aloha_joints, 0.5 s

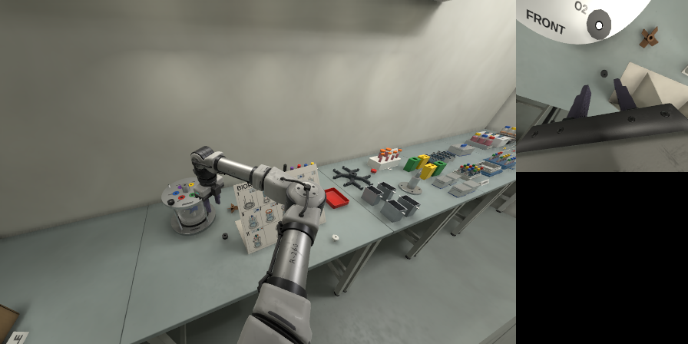R joints 48 95 -89 89 -85 92 3, 798 -32 189, 0 0 -100, 62 -78 0, 43. Torso joints 689. Base. Camera 253 -30 700, 78 -28 -56, -34 -94 0
[0.839, 1.654, -1.546, 1.560, -1.488, 1.602, 0.053, 0.39, 0.689, 0.000, 0.000, 0.000]

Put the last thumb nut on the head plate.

[0.909, 1.564, -1.632, 1.660, -1.584, 1.519, -0.636, 0.39, 0.689, 0.000, 0.000, 0.000]
